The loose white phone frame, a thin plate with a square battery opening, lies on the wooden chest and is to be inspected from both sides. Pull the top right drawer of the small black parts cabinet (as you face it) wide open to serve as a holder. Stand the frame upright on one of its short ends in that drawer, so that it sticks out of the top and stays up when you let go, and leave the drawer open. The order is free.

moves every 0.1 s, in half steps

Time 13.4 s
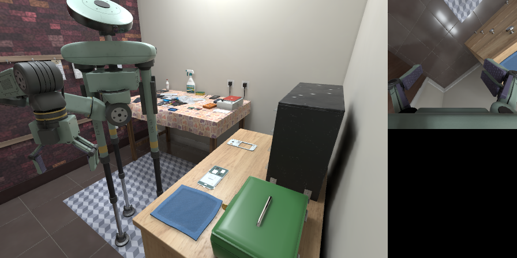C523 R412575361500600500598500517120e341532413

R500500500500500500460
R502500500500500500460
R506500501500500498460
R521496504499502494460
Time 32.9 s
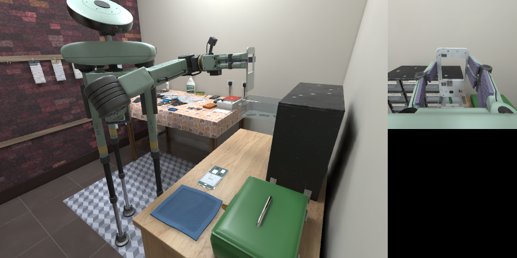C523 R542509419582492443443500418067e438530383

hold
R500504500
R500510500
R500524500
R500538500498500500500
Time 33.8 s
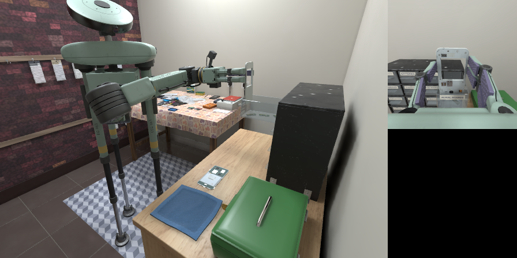C523 R542522419582492443443499418067e439535382

R500536500
R500528500
R500520502
R500516500
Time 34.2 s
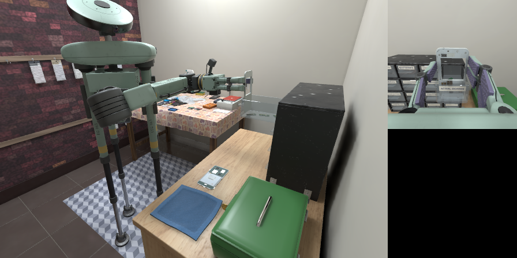C523 R542528419582492443443499418067e440538381

R500510500
R500506500
hold
R500502500
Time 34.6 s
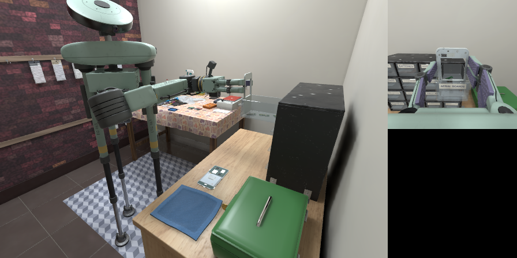C523 R542529420582492443443499418067e440538381

hold
hold
R500502500500500500510
R500502500500500500509
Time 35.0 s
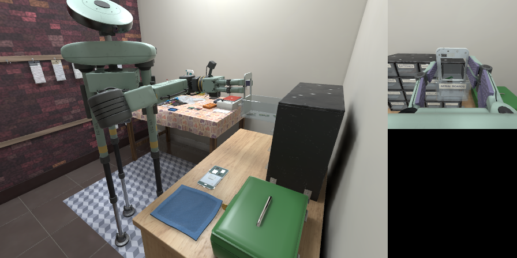C523 R542529420582492443443499418068e440538381

hold
hold
R498498500500500500514
R494498503
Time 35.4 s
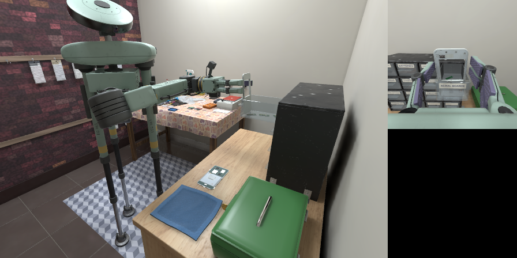C523 R542530420582492443443499418076e440538381

R485492510e494486503
R470484522
R455476531
R446474538
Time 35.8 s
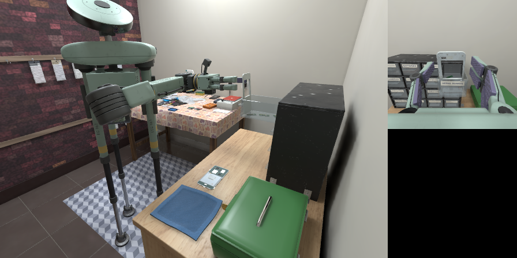C523 R536527424582492443443499418082e439535381

R444474539
R446474538
R455478531
R472486519
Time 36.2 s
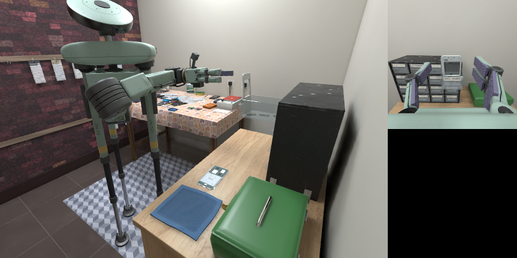C523 R525522431582492443443499418090e439531383

R487494510
hold
hold
hold
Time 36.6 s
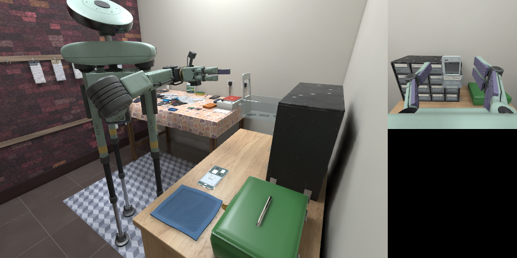C523 R523521432582492443443499418090e439531384

hold
hold
hold
hold
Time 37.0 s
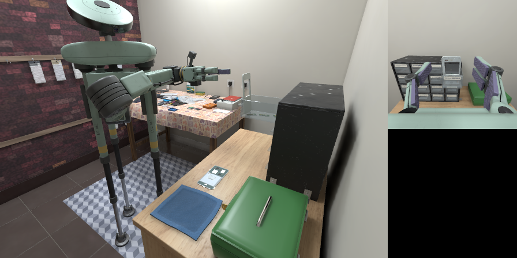C523 R523521432582492443443499418090e439531384

hold
hold
hold
hold
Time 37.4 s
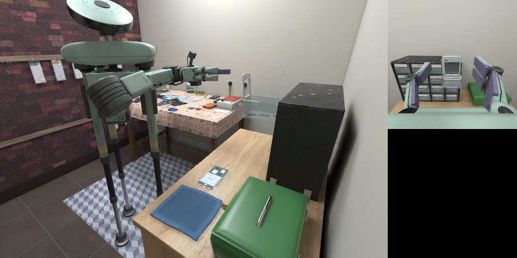C523 R523521432582492443443499418090e439531384

done
